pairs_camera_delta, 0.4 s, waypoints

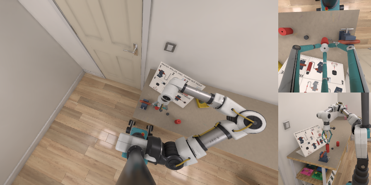R 175 109 802, 1 36 93, -62 -73 29, 28, tips 0 -21 198, 18 11 198, -17 11 198. Base. Camera 944, 0 -36 -93

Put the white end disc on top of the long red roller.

position x=+0 y=+2 z=+6 grip=-15 thumb thumb_x=+0 thumb_y=+11 thumb_z=-3 index index_x=-15 index_y=-10 index_z=-6 middle middle_x=+17 middle_y=-9 middle_z=-6 | base forward=+0 left=+0 turn_left=+0.0
